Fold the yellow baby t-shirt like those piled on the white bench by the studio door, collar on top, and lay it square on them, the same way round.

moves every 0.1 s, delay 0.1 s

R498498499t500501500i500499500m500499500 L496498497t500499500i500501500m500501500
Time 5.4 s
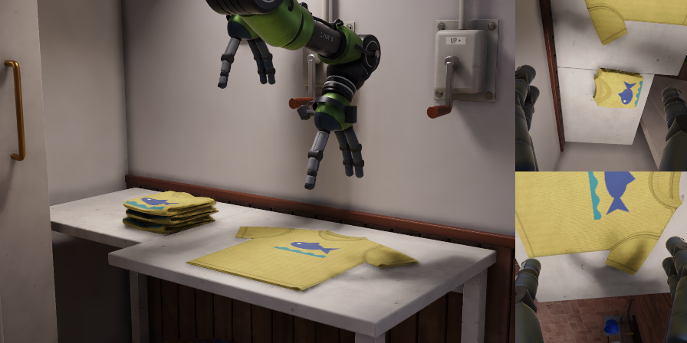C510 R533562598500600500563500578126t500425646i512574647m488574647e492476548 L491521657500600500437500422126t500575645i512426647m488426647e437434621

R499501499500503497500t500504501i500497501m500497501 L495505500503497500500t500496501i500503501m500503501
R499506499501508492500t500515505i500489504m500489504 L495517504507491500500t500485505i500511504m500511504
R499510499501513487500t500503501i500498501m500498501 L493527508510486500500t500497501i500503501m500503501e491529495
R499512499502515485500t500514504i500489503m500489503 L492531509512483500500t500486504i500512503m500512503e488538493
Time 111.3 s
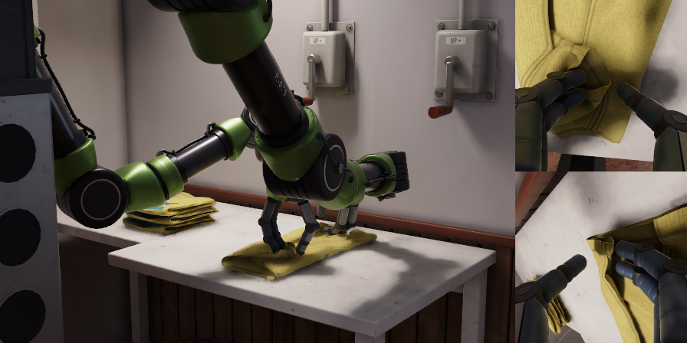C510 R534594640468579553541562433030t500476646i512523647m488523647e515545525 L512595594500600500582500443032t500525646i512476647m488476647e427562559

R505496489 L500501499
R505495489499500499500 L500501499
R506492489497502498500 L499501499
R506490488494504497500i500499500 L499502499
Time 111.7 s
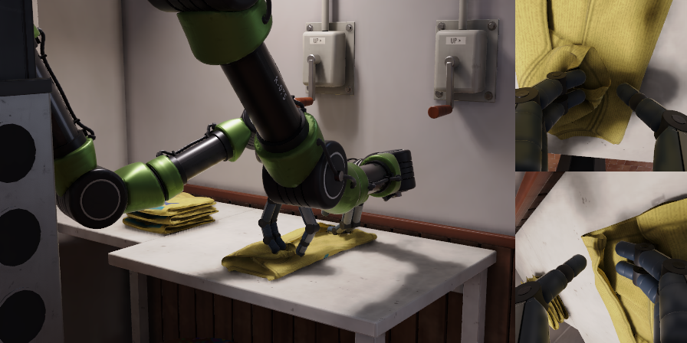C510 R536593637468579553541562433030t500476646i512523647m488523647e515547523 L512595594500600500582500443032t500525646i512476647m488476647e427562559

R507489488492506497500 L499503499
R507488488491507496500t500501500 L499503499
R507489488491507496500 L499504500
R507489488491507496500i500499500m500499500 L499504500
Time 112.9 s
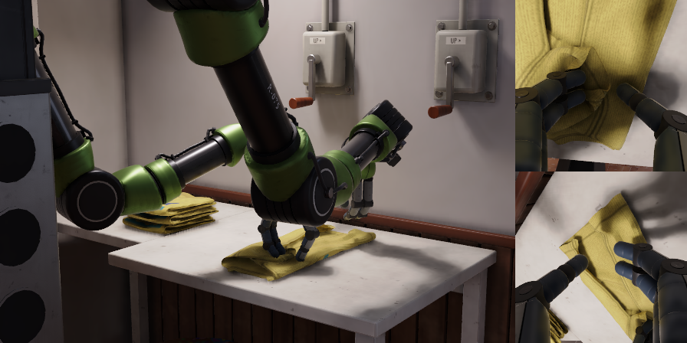C510 R544584626488593534528536411027t500478645i512522647m488522647e511552518 L512598593500600501582501443032t500525646i512476646m488476646e426563558

R505498493493510499500 L498502491
R505498493493510499500 L498502491
R505498493493510500500 L498502491m500499501
R505498493494510500500t500501500i500499500m500499500 L498502491
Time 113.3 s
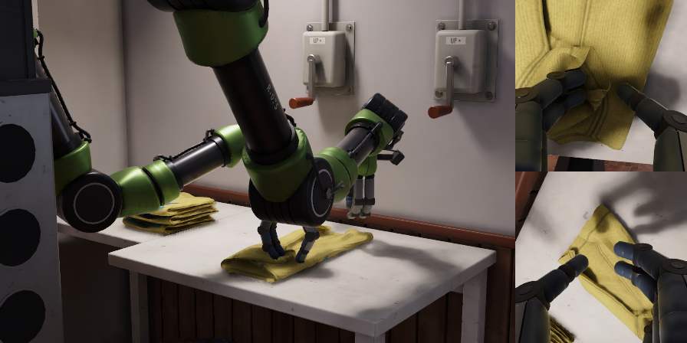C510 R546583623493596528518528406027t500478645i512521647m488521647e510552518 L512598590500600501582501443032t500525646i512476646m488476646e425563557

R505498493494510500500 L498502491
R505497493494509499500 L498502491
R506497493493509499500 L498502491
R506498493493510499500i500499500 L498502491
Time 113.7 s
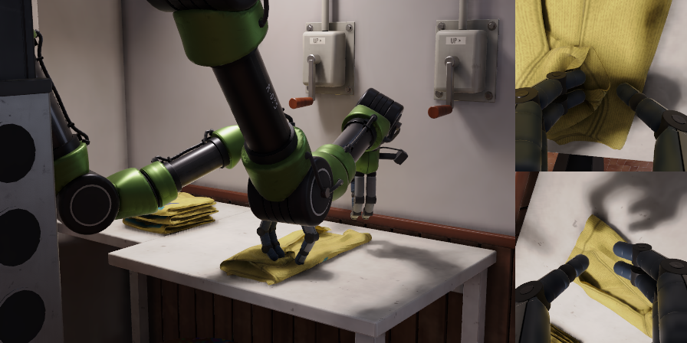C510 R548583621496598521507522403025t500479645i512521647m488520647e510552518 L511598588500600501582501443032t500525646i512476646m488476646e424564556

R506498493493510500500 L498502491
R505498494494510500500 L498502492
L498502494i500501501
R501499497 L498502496
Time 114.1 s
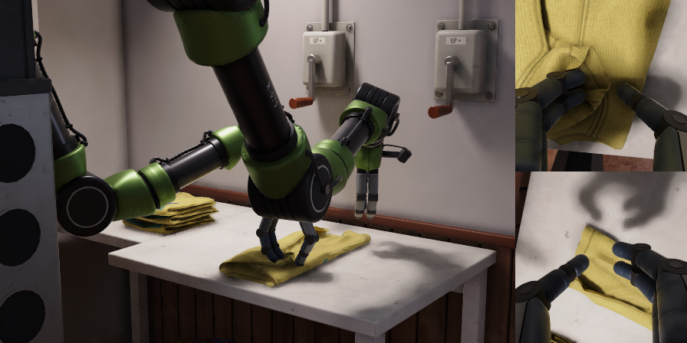C510 R550582619498599514496514401025t500479645i512520647m488520647e510551520 L511598585500600501582501443032t500525646i512476646m488476646e423564554

hold
hold
hold
hold
hold
Li500500499
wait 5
Li500499500
Lm500498501
hold
L499501498i500500501m500499501
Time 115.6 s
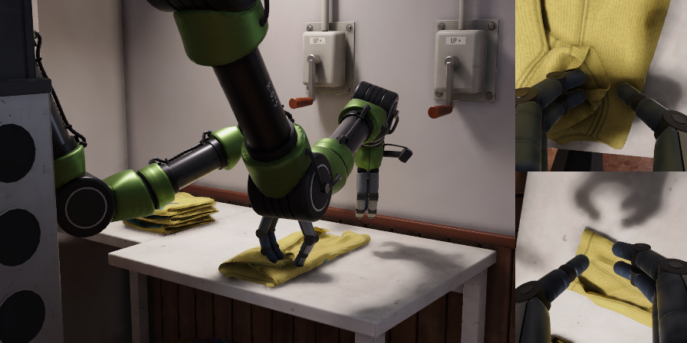C510 R550582618498599512493512401025t500479645i512520647m488520647e510551520 L511598585500600501582501443032t500525646i512476646m488476646e423564554

R500500500499501500500 L499497498499498500500
R500501501 L499492498499497500500
R499501502 L499488499499496500500
R499501502500501500500 L499485499500496500500t500499500i500502500m500501500
R499500502 L499485499500496500500i500501500
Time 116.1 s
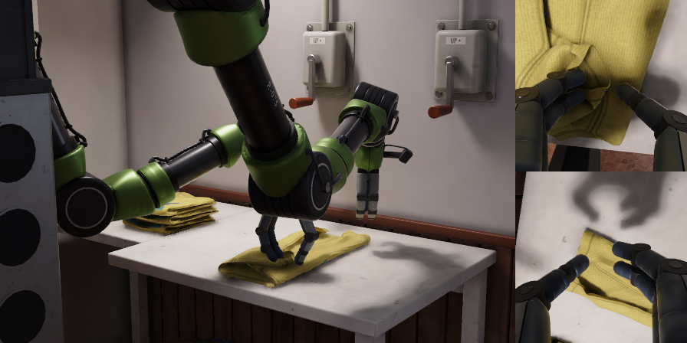C510 R551583619498599511492511401025t500479645i512520647m488520647e510550521 L511596584500600500583500445032t500525646i512476647m488475647e423564554

R499500502500502500500 L499485501500495499500i500502499m500503499
R499501502 L500487511499492499500i500501500m500502500
R499501503 L501490522499488499500t500499500m500501500
R500501503500501500500 L503492530499485498500
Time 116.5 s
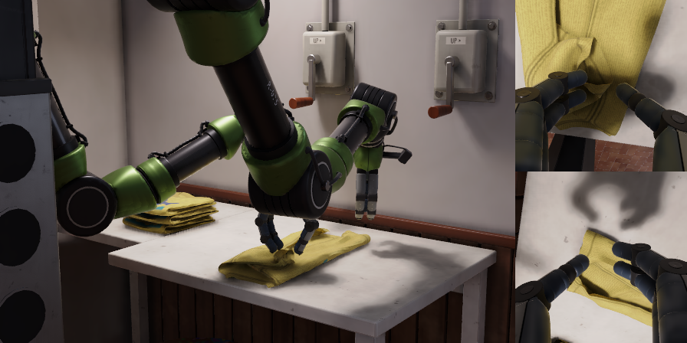C510 R551583619498599511491511401025t500479645i512520647m488520647e510550521 L511591585500600500587500450030t500524646i512478647m488477647e424564555

R500501503 L503493534500484498500i500501500m500501500
R500501502501502500500 L503494534500484498500
R499501501 L502494534500484498500t500499500
R499501501 L502493533500484498500
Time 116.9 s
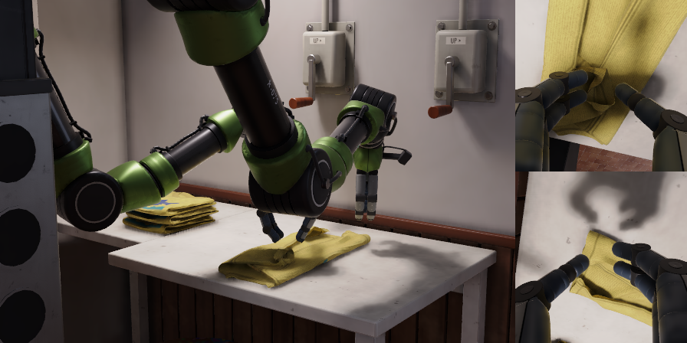C510 R551584621498599511490511401025t500479645i512520647m488520647e510549522 L512589596502600499594497466028t500523646i512478647m488478647e425563558

R499501502500501500500 L503493533500484498500i500501500m500501500
L503494534499484497500
R500501502500502500500t500501500m500499500 L503494534499484497500t500499500m500502500
R500501502 L506496531500485498500m500501500
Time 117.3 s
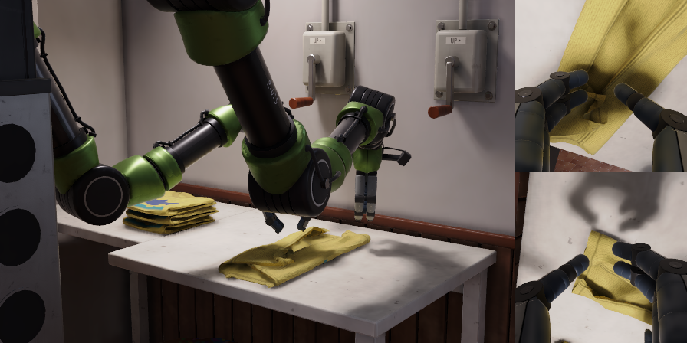C510 R551585621499599512488512401025t500479645i512520647m488520647e510549522 L513587607505600499599495484027t500522645i512479647m488479647e427561562

R500501502 L510499527500486498500i500501500
R499500502500501500500 L513501525500486498500
R500500502 L514502524500486498500
R499501502500502500500 L514502524500487498500
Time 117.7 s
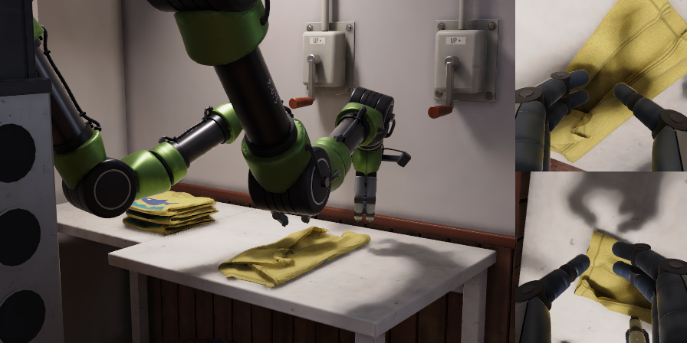C510 R551585622499599512487512402023t500480645i512520647m488519647e510549523 L516586617507600499600493501025t500522645i512479647m488480647e430559566

R500501502 L514502524500487498500t500499500
R499501502500502500500 L514502524500487498500
R500500502 L514502524500487498500i500501500m500501500
R499500502500501500500 L514502524500487498500
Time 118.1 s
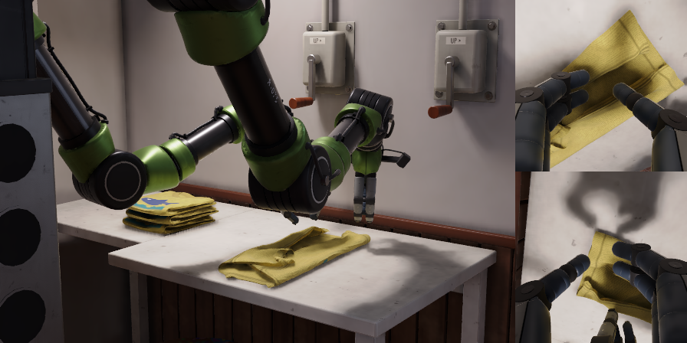C510 R551586623499599512485511402023t500480645i512520647m488519647e510548524 L521587626509600499598491516024t500521645i512480647m488480647e434556570

R500500502500501500500 L514502523500487498500
R499501502 L514502524500487498500
R500501502500501500500 L513502522500488498500
R499501501500501500500 L509501516500491499500
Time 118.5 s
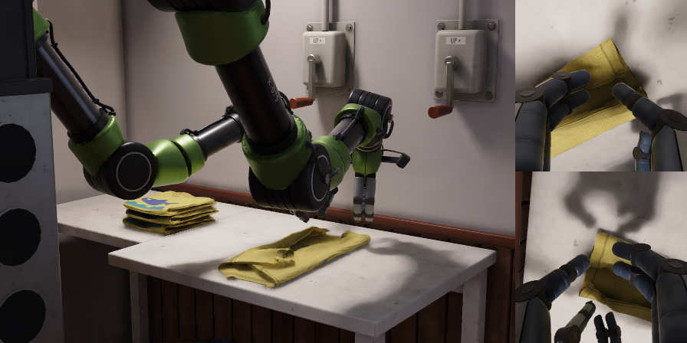C510 R551586624499599512484511402023t500480645i512520647m488519647e510548524 L526589634511599500594489531023t500521645i512481647m488481647e438553574

L504500508500495499500
R499499499
hold
hold
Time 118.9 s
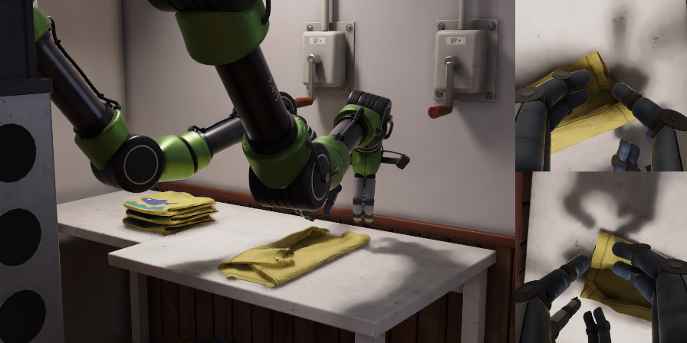C510 R551587625499599512483511402023t500480645i512520647m488519647e510547525 L528589638512599501592488538023t500521645i512481647m488481647e440551576

hold
R499503500 L500502500
R498507502 L501505501
R497510503 L501507502501500501500
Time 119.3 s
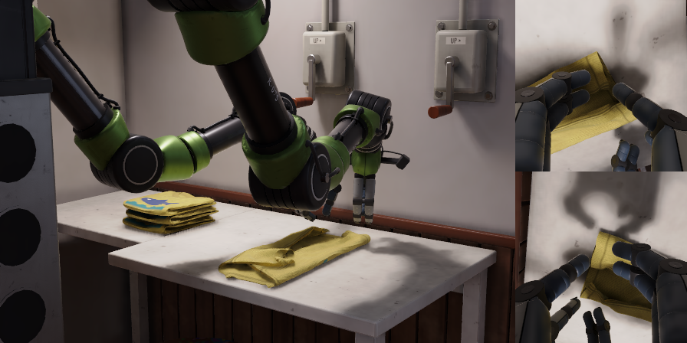C510 R551587625499599512483511402023t500480645i512520647m488519647e510548525 L528589638513599501592488538023t500521645i512481647m488481647e440551576

R497511503500499499500 L501508502501499501500
R497512503 L501508502
R497512502 L501508502501499501500
R497511503 L501507502
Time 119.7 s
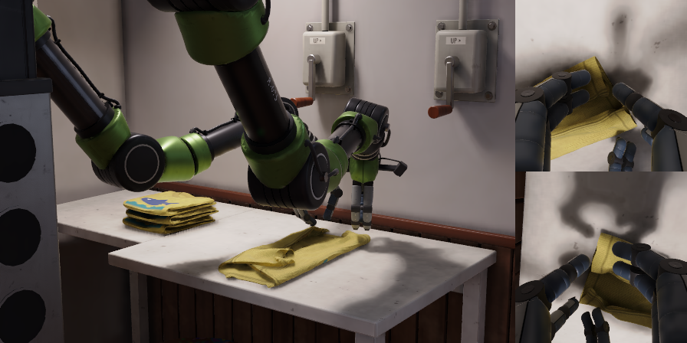C510 R550591626499599511484511402023t500480645i512520647m488519647e510547525 L529592639512599502591489539023t500521645i512481647m488481647e440550576

R498511502500499499500 L501507501
R498507502 L501505501
hold
hold
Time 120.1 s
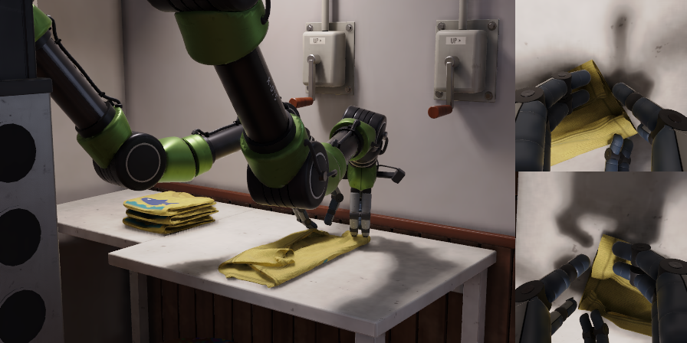C510 R549595627500599511484511402023t500480645i512520647m488519647e509547525 L529595640511599502591489539023t500521645i512481647m488481647e441550576

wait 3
R500500499 L500500499
R500501499 L500501499
R500502499 L500502499
R500503499 L500503499
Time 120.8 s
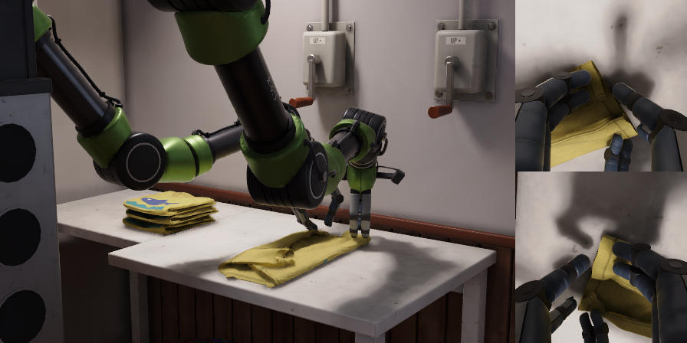C510 R549595627500599511485511402023t500480645i512520647m488519647e509547525 L529595640511599502591489539023t500521645i512481647m488481647e441550576

R499503499 L500503499
R499503500 L500503499
R499503500 L499503500
R499503500 L499503500
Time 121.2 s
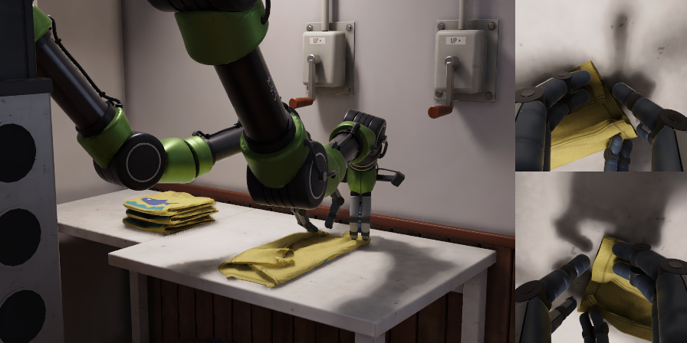C510 R549596627500599511485511402023t500480645i512520647m488519647e509547525 L530596640511599502591489539023t500521645i512481647m488481647e441550576

L499503500
L500503499
R500501499 L500503499
hold
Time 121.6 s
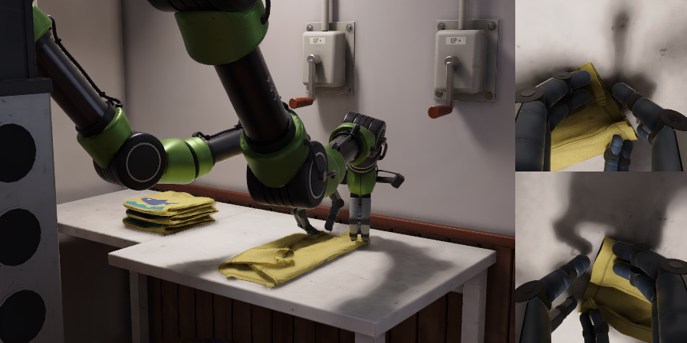C510 R549597627500599511485511402023t500480645i512520647m488519647e509547526 L530598640511599502591489539023t500521645i512481647m488481647e441550576

R500502499
R500503500t500502500i500498500m500498500 Lt500498500i500502500m500502500
R499502499t500506498i500496499m500496499 L499502499t500495499i500504499m500504499
R499501497t500501500i500499500m500498500 L497502498t500499500i500502500m500501500
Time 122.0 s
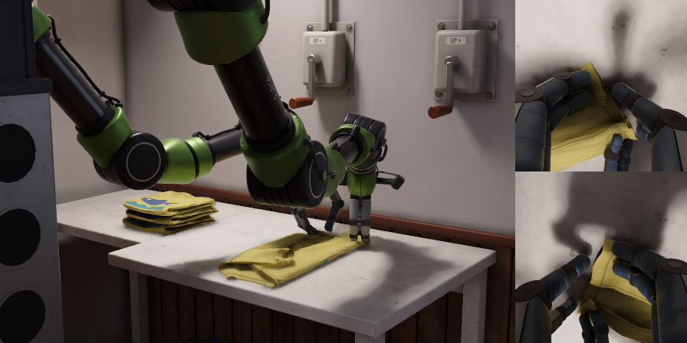C510 R549598627500599511485511402021t500481645i512519646m488518647e509547526 L530598640511599502591489539021t500520645i512482647m488482646e441550577

R499501495t500504499i500497499m500497499 L496502498t500496499i500503499m500503499
R499501495t500515494i500488496m500488496 L495501498t500486494i500511496m500511496
R499501495t500528485i500478491m500478491 L495501497t500496500i500504500m500503501
R499501495t500530481i500475488m500475488 L495501497t500499502
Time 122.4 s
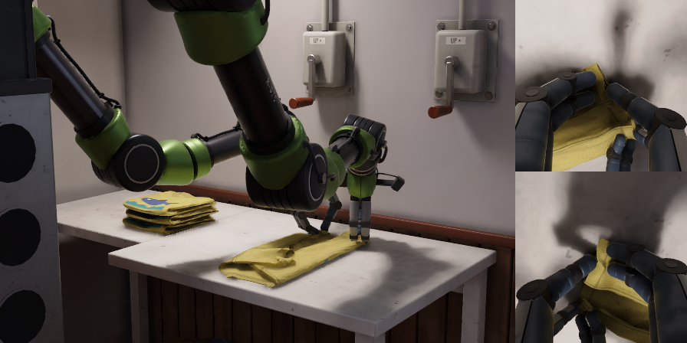C510 R549598626500599511485511402003t500491642i512511644m488510644e509548525 L529598640511599502591489539005t500511642i512489644m488489644e440550576

R499501496t500521486m500480490 Lt500502503i500500502m500499502
Rt500520488i500483492 L497502498t500498502i500502502m500501502
R499501499 Lt500496500i500503501m500501501
R499502500 L499502499t500495500i500503501m500502502
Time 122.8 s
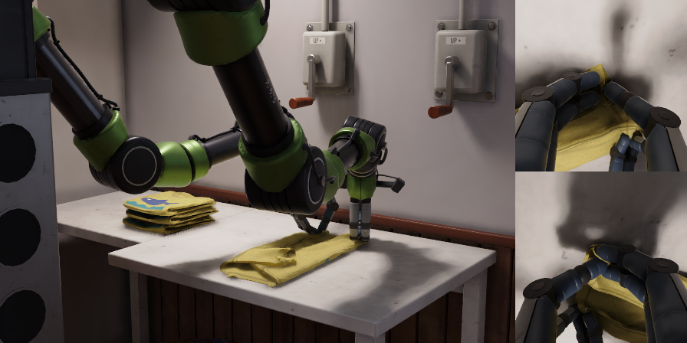C510 R549599625500599511485511402000t500498639i512505642m488506643e508549524 L528598639511599502591489539003t500511646i512491646m488492645e439551575

R499503500t500520487i500483491m500480490 Lt500494500i500504500m500502501
Ri500482491 Li500504500m500502501
Lt500494500i500505500m500503501
Lt500495500i500505500m500503501
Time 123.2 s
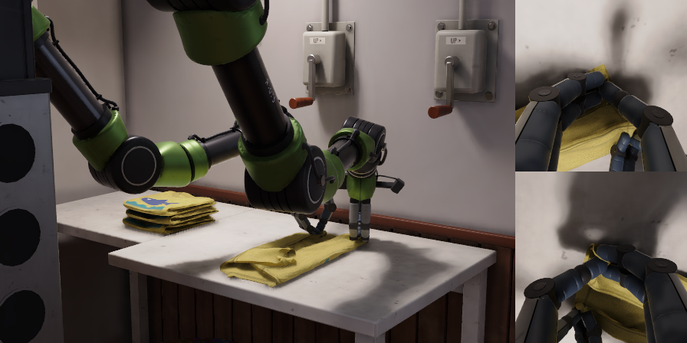C510 R549599625500599511485511402000t500498639i512504643m488506643e509549524 L528598639511599502591489539000t500506646i512495647m488495646e439551575

Rm500479489 Lt500495499i500505500m500504501
Rt500521486 L500503500t500496498i500503499m500503500
Lt500482491i500513494m500511495
Lt500470480i500523487m500521488
Lt500463472i500529482m500527483
Lt500466473
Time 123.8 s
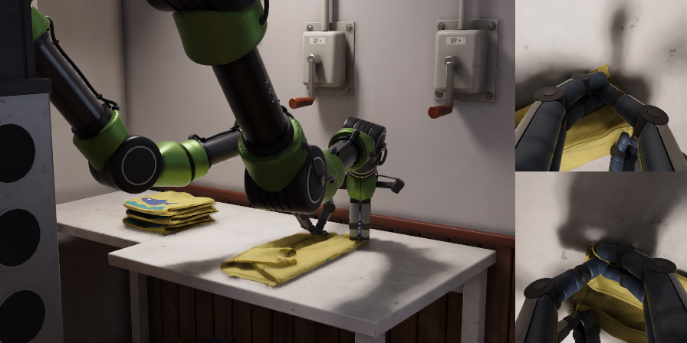C510 R549599625500599511485511402000t500498639i512504643m488506643e509548524 L528598639511599502591489539000t500502645i512498647m488498646e439551576

Lt500469476i500525483m500525484
Li500519486
Lt500478482i500514490m500519487
Lt500481485i500512492m500516490
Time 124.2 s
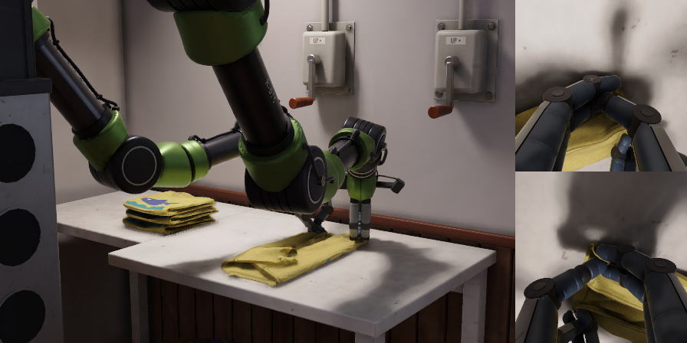C510 R549599625500599511485511402000t500498639i512504643m488506643e509549524 L528599639511599502591489539000t500489638i512511639m488507641e439551575

hold
Rt500519488i500484491m500481490 Lt500482485m500515490
R500501499t500517490i500486493m500483492 L499497499t500490492i500505497m500508495
R500500500t500516492i500487494m500484493 L499495499t500505502i500494504m500497502
R500499500t500510496i500492497m500489496 L499494499t500522507i500479507m500483505
R500499500t500496502i500504501m500501500 L500494500t500517507i500485506m500488505
R500498500t500486505i500511503m500509502 L500494500t500522506i500479505m500482504
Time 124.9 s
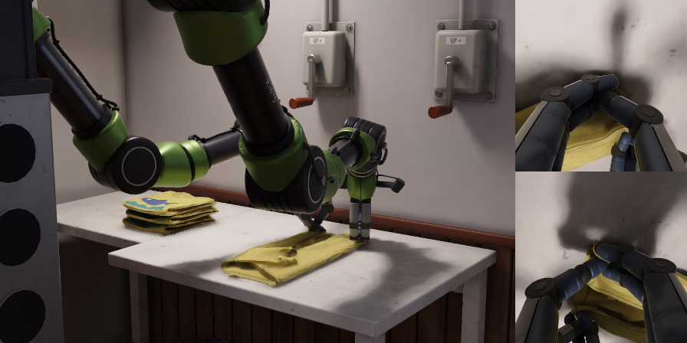C510 R549599626500599511485511402000t500498640i512505643m488507644e509548524 L528598639511599502591489539000t500493639i512507641m488504642e439551575

R501497501t500485505i500511503m500510502 L500493500t500516507i500484506m500487505
R500496500t500483505i500514503m500514503 L499494499t500523507i500478506m500480505
R500494499t500492502i500512502m500512503 L499495499t500518508i500483508m500486506
R499493499t500495500i500513501m500512502 L499496499t500525508i500476508m500479506
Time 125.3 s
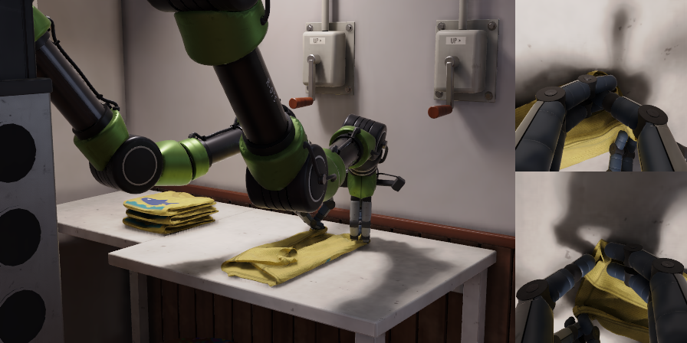C510 R549598626500599511485511402014t500483645i512514646m488514645e509548524 L528596639511599502591489539000t500494638i512506639m488503641e439551575

R499493499t500497500i500511501m500511501 L500496499t500519508i500483507m500485506
R500492499i500504500m500506500 L500496499t500527508i500475507m500477506
R500492499i500498500m500499500 L499496499t500518508i500484507m500484507
R498492498499500501500m500496499 L499496498499500501500t500526508i500476507m500476507
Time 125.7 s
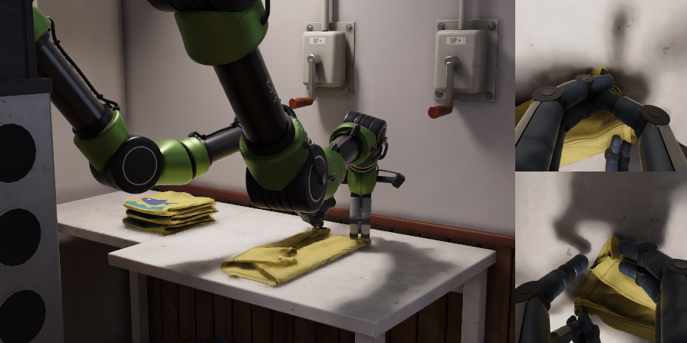C510 R549596626500599511485511402032t500477646i512526647m488527647e509548524 L528595639511599502591489539000t500495638i512504640m488503640e439551576

R496494497498500501500 L498496497499500502500t500519507i500483507m500483507
R495495496497500502500 L498496496498500503500t500527507i500475507m500475507
R495496496497500502500 L497497495498500503500t500520508i500481508m500481508
R495496495497500502500 L497497495497500503500t500528508i500473508m500473508
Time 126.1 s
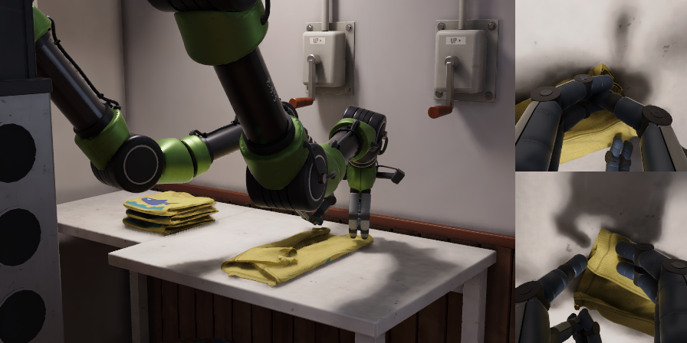C510 R549594625499600509484509402029t500477646i512523647m488523647e509548525 L527594639509600501591491539000t500497637i512503639m488503639e440551576

R494496495496500502500t500499499 L497497495498500503500t500517506i500485506m500485506
R494495495 L497496496498500503500t500512501i500489501m500489501
R495495496497500502500t500499500 L497496496498500503500t500506500
R496497497498500501500 L498497497
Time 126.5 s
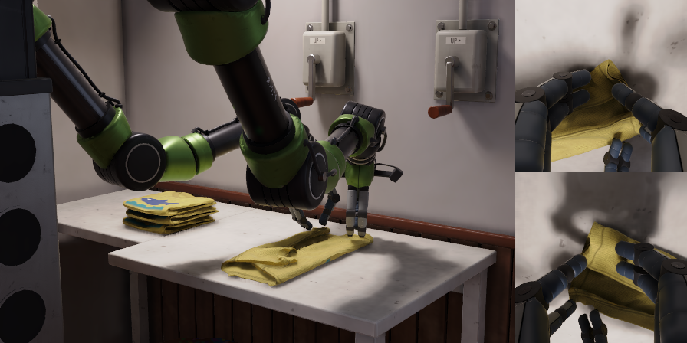C510 R547593624497600505484505401030t500476645i512523647m488523646e509547525 L526593637506600499592495540023t500521645i512481647m488480647e441550576

Lt500501500i500498500m500498500
hold
Lm500501500
Lt500499501i500501500
hold
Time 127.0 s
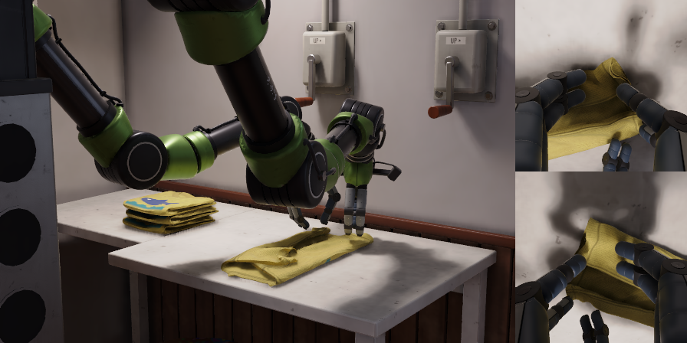C510 R546593623496600504484503401031t500476646i512523647m488523646e509547526 L526593637504600497592498540031t500525645i512476647m488477647e441549577

R500500498i500501500m500501500 L500500499500499500500
R500502497499502499500 L501501498500497501500
R501504495499503499500t500499500 L501503497500496501500t500501500i500499500m500499500
R501505495498504499500 L502504497500495501500
R501504496499503499500 L501503497501495501500
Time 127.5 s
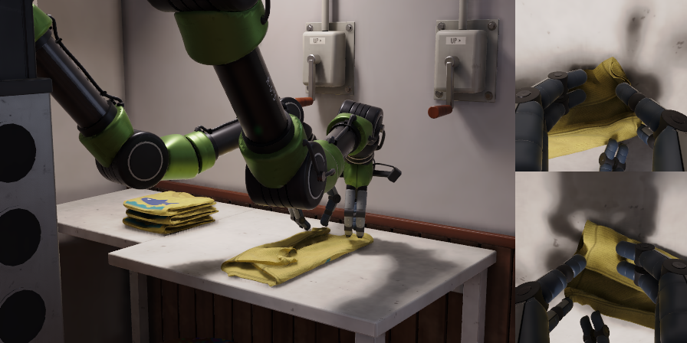C510 R546594622497600503482502402032t500475646i512524647m488524647e509547525 L526594636503600497590498543031t500524646i512477647m488477647e442549576

L501502498
hold
L499500499500500500500
hold
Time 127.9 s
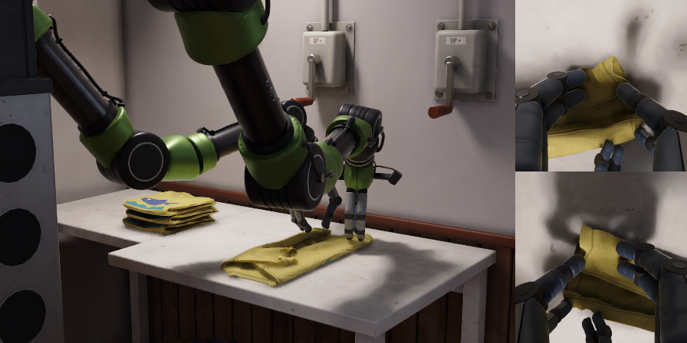C510 R547595622497600502480501402032t500475646i512524647m488524647e508548525 L527595636502600498589499546032t500525646i512476647m488476647e442549576

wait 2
R499500499 L499500499
R499502499 L500502499
R499504499 L500503499
R500504499 L500504499
